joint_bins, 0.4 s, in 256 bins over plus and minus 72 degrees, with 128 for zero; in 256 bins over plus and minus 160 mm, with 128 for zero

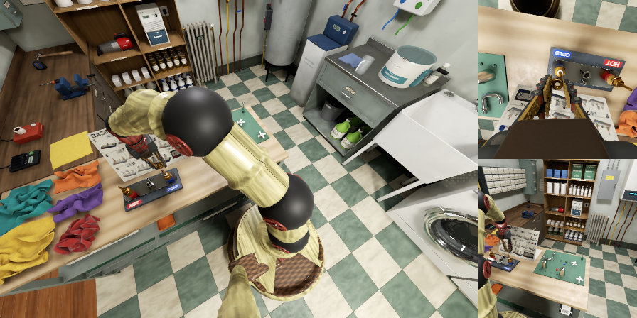R joints -39 17 25 82 -1 56 -157, 514 388 188, 0 -1 -100, -28 96 -1, 24. Torso joints 245. Base. Camera 38 173 860, 46 -19 -86, -38 -93 1

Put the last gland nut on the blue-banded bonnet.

127 128 127 129 128 128 127 29 128 128 128 128
